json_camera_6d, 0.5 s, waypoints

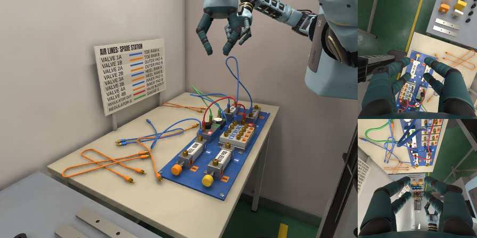R 238 -339 928, -35 92 -18, 83 21 -52, 26, tips 18 -21 131, 19 21 131, -19 21 131, -19 -21 131. L 98 -178 552, -6 99 11, -97 -8 21, 26, tips 19 21 131, 19 -21 131, -19 -21 131, -19 21 131. Base. Camera 495, -2 -92 -40
{"right": {"position": [0.238, -0.339, 0.928], "rotation": [0.438, 0.331, 0.836, 0.828, 0.213, -0.518], "gripper": 0.026, "thumb": [0.018, -0.021, 0.131], "index": [0.019, 0.021, 0.131], "middle": [-0.019, 0.021, 0.131], "ring": [-0.019, -0.021, 0.131]}, "left": {"position": [0.098, -0.178, 0.552], "rotation": [-0.220, 0.091, -0.971, -0.974, -0.079, 0.213], "gripper": 0.026, "thumb": [0.019, 0.021, 0.131], "index": [0.019, -0.021, 0.131], "middle": [-0.019, -0.021, 0.131], "ring": [-0.019, 0.021, 0.131]}, "base": [0.000, 0.000, 0.000]}

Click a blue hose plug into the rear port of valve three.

{"right": {"position": [0.238, -0.339, 0.928], "rotation": [0.438, 0.331, 0.836, 0.828, 0.213, -0.518], "gripper": 0.026, "thumb": [0.018, -0.021, 0.131], "index": [0.019, 0.021, 0.131], "middle": [-0.019, 0.020, 0.131], "ring": [-0.019, -0.021, 0.131]}, "left": {"position": [0.098, -0.178, 0.552], "rotation": [-0.220, 0.094, -0.971, -0.974, -0.079, 0.213], "gripper": 0.026, "thumb": [0.019, 0.021, 0.131], "index": [0.019, -0.022, 0.131], "middle": [-0.019, -0.021, 0.131], "ring": [-0.019, 0.021, 0.132]}, "base": [0.004, 0.023, -0.303]}
